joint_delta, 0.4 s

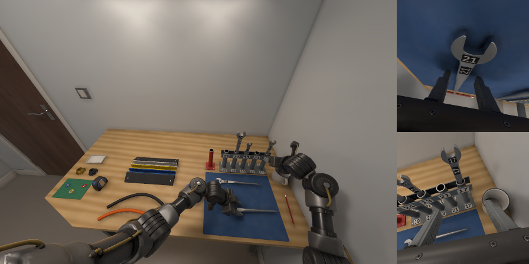R joints 23 11 6 100 -46 -74 -136, 652 -309 214, 70 -2 -71, -3 -100 0, 80. L joints 27 -9 -34 55 -51 -37 -1, 478 -149 21, 6 -66 -74, 100 9 0, 44. Torso joints 945. Base. Camera 135 11 788, 76 11 -64, 14 -99 0

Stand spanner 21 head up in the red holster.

L501499497490508507492500 B500500500
